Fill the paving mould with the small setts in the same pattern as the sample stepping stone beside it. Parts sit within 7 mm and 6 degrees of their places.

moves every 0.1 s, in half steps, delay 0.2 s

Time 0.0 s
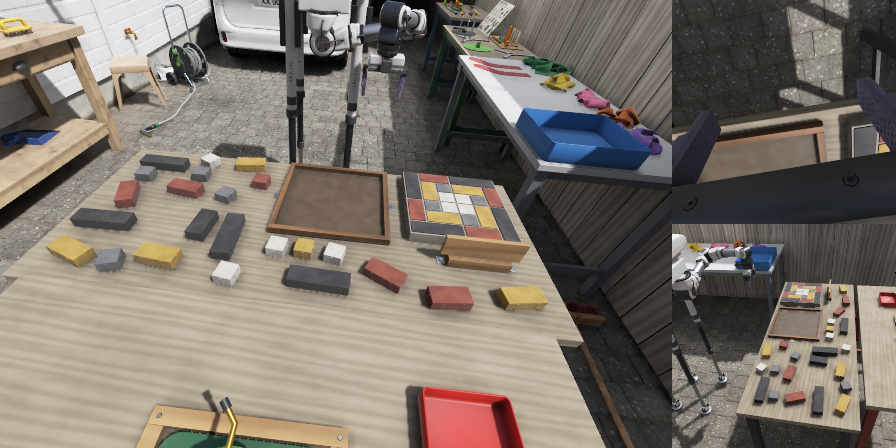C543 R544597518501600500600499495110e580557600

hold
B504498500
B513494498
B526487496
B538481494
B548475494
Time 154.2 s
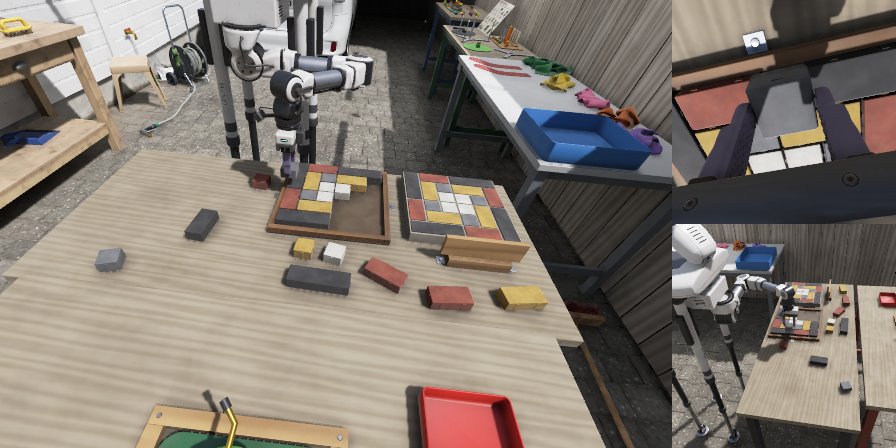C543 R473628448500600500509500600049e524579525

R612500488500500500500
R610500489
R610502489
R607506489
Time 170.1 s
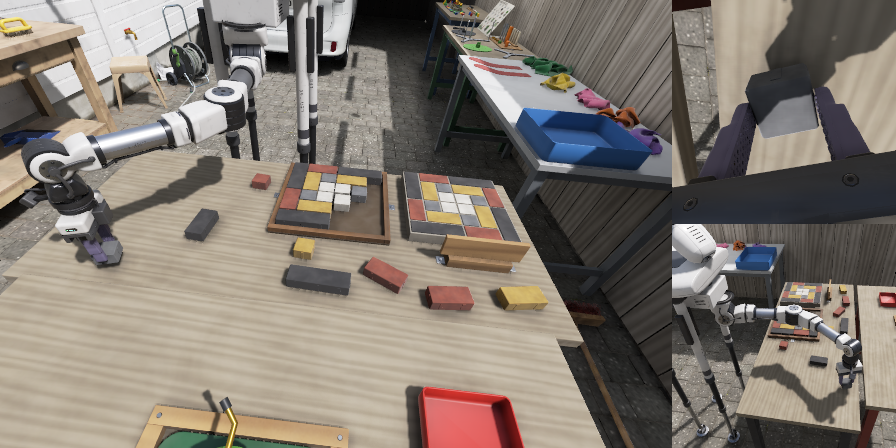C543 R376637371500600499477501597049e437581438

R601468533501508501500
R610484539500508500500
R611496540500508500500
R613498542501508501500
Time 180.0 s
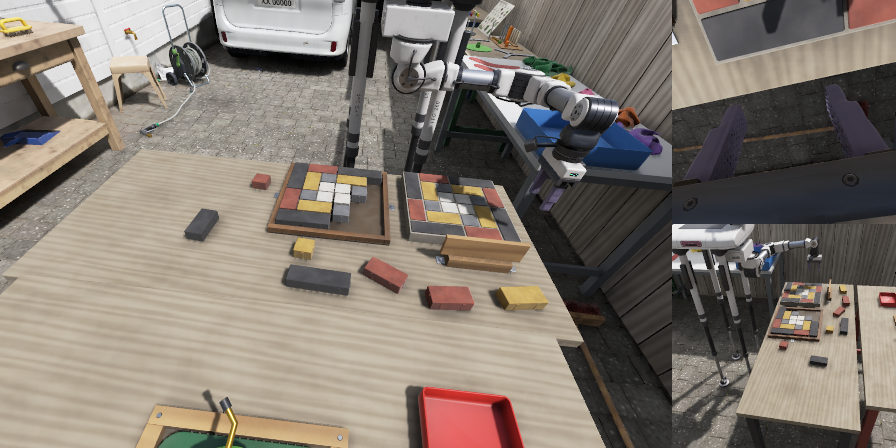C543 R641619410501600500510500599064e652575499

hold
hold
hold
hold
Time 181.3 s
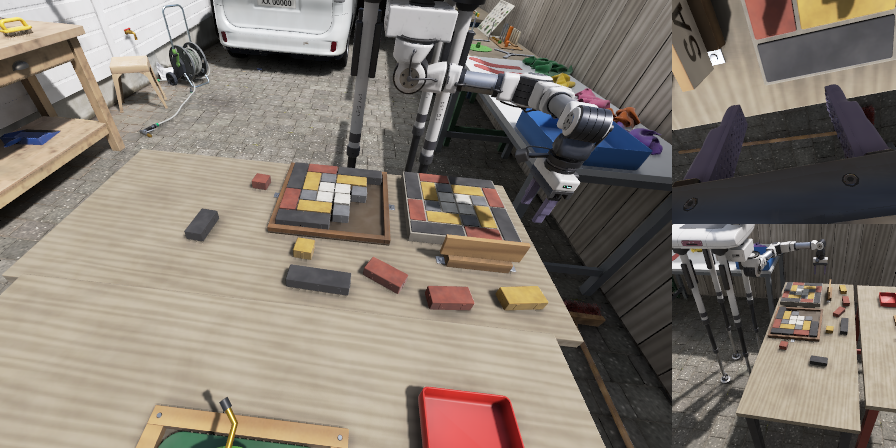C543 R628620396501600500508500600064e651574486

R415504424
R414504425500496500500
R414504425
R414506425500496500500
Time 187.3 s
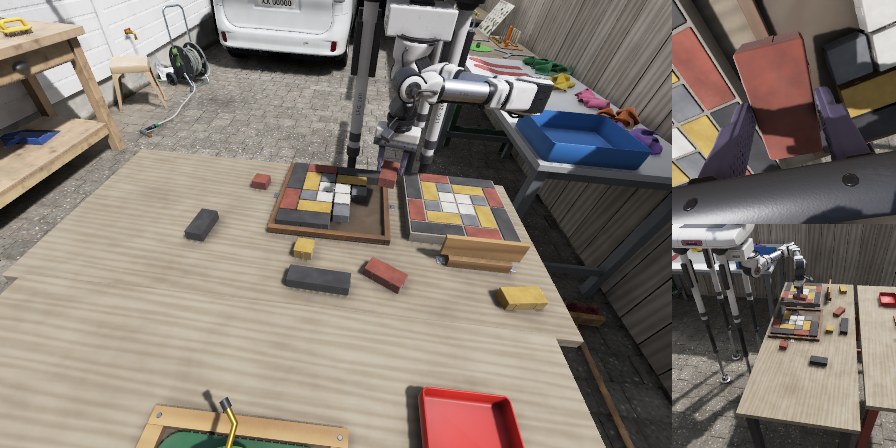C543 R543619437500600499403500525049e632568457

R487560534501486501500
R495544514500494500500
R499522501
R500506500
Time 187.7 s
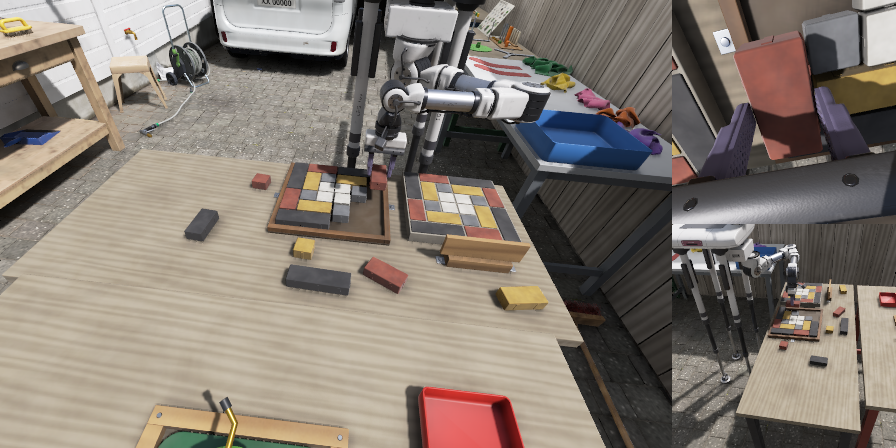C543 R540630447500600500401500510049e631572455

hold
hold
R501506501
R503516503500502503500
R503524503
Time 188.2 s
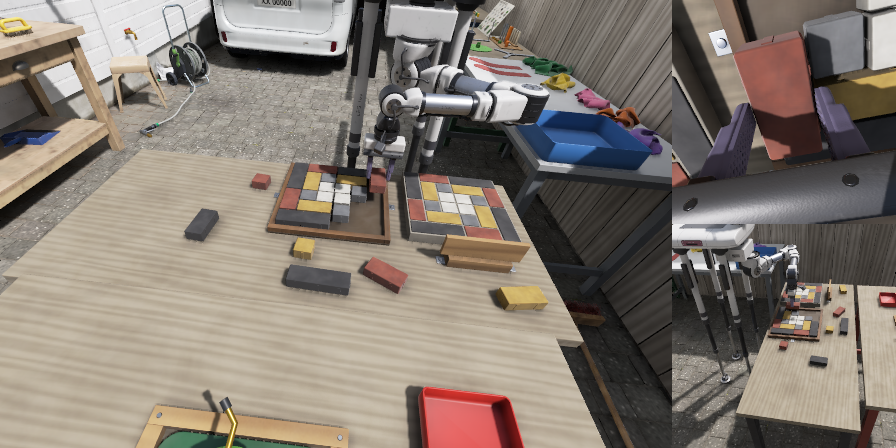C543 R540632448500600500400500510049e631573455

R501526501
R497522503
R493516504
R494512506
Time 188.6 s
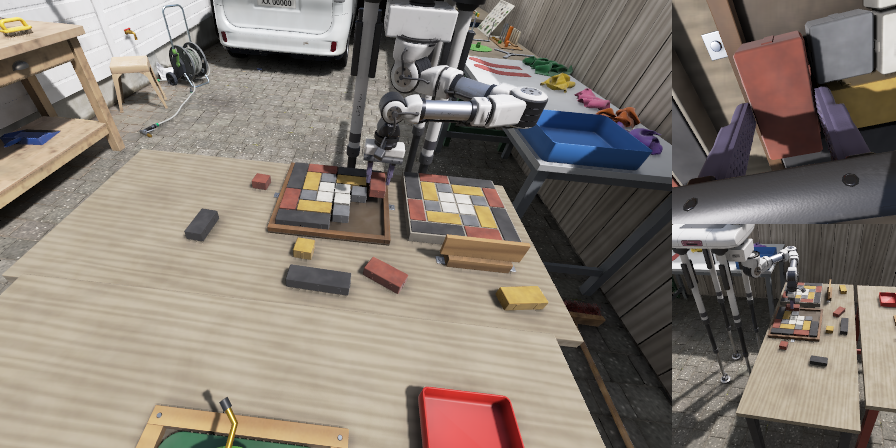C543 R540637448499600500401499511049e632576456

R496512507
R497508506
R499506501500500500515
hold
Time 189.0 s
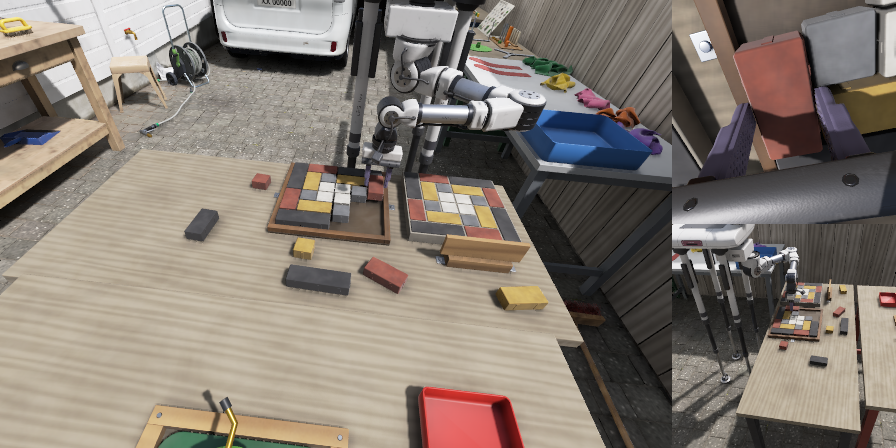C543 R539640449499600500401499510049e631577455

hold
hold
hold
hold
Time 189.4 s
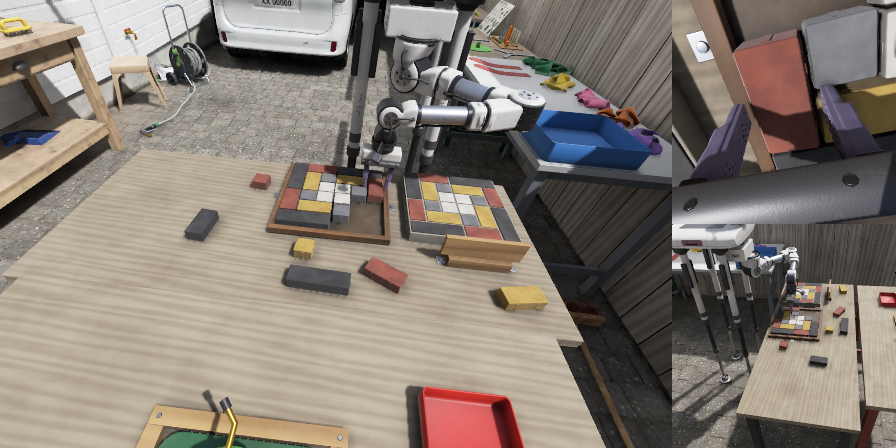C543 R539641449499600500401499510063e630578455

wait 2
R500486500
R501470499
R507448493500504500500
R515434481500508500500e512470514
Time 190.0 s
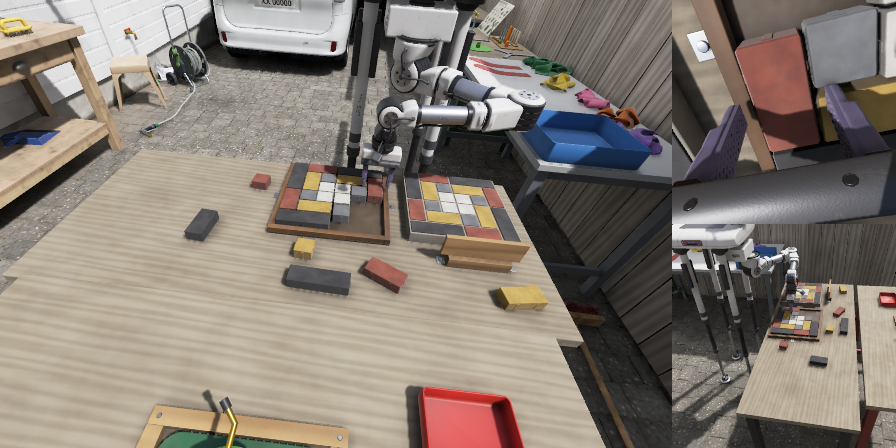C543 R539640449499600500401499511064e630577455

R535432458500518500500e523476528
R548444438500526500500e532486536
R562464421500532500500e532494539
R568482415500536500500e529504536
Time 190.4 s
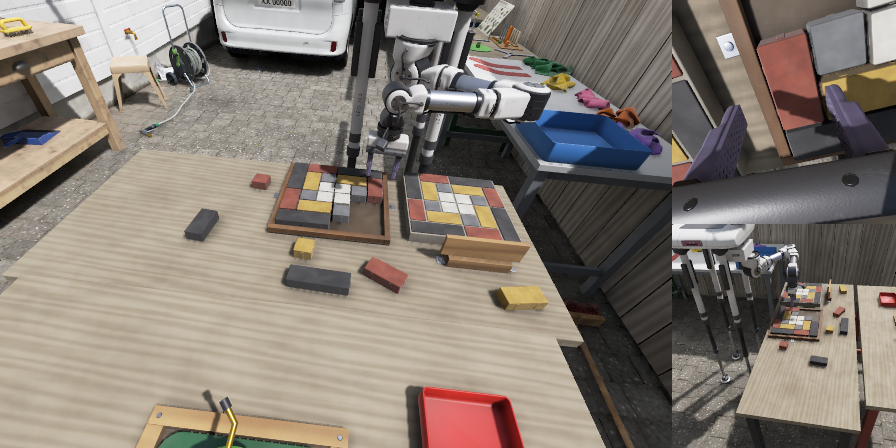C543 R542628445499600500401499517064e633572458

R570494412499536499500e520508528
R570498412499536499500e517512522
R572500411499538499500
R570502410500538500500
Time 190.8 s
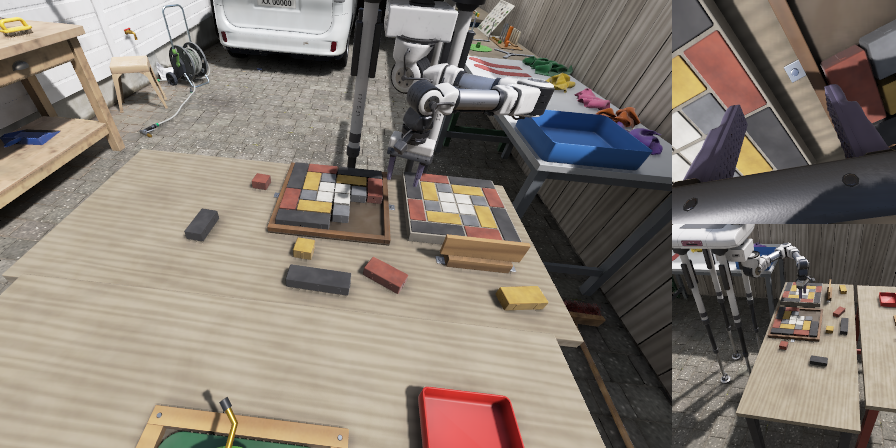C543 R555623428499600500408499539064e639572465

R572502411499538499500
R570500412499538499500
R570500412499538499500
R569500411499538499500
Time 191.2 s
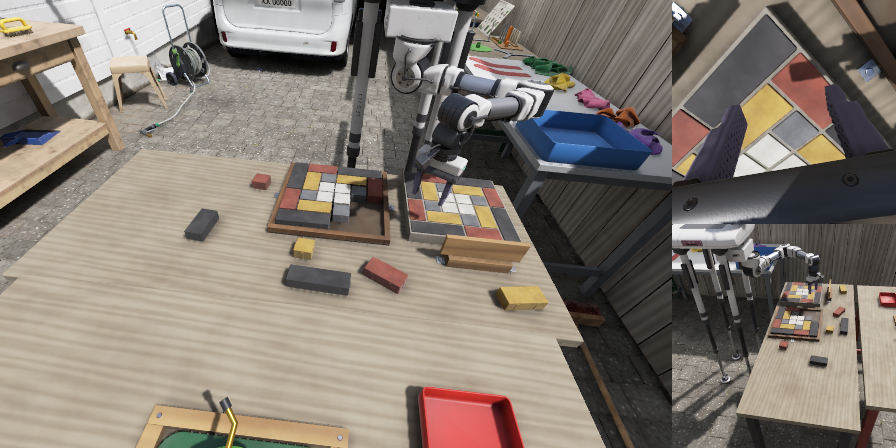C543 R570623410500600501421499562064e641574467

R570502410497538500500
R569502411497538500500
R569502411497536500500
R569500411499536499500
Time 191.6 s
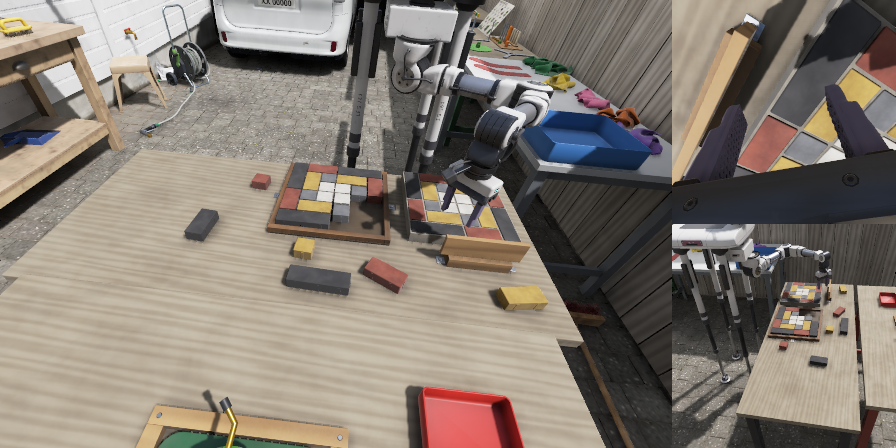C543 R584623392500600501440500580064e639574464

R570500410499538499500
R569502408499538499500
R568510410497538500500
R565520412497536500500
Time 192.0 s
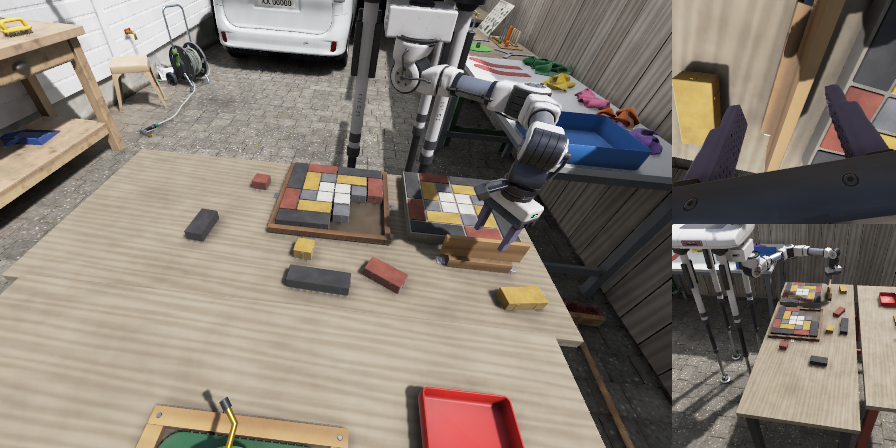C543 R598623374500600501463499593064e633573458

R557536424499532499500
R545550438499526499500
R526550461499516499500
R511540483
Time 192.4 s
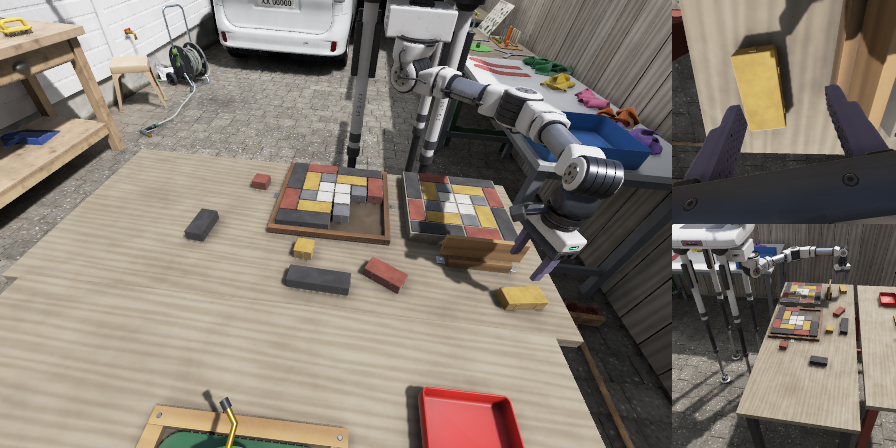C543 R610625359499600500484500599064e622574447

R500522494
R500508497499500499500
R499500499
hold
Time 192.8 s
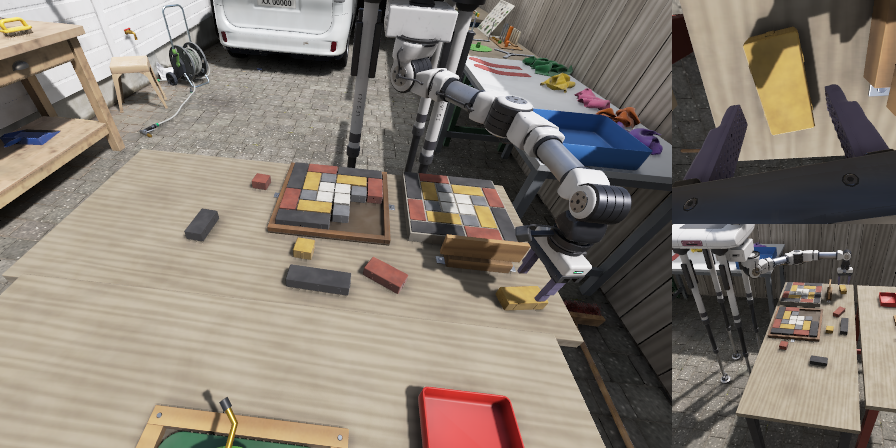C543 R615634352500600500494500600064e616578443

R500500500
R500502500
R501510499
R501522499
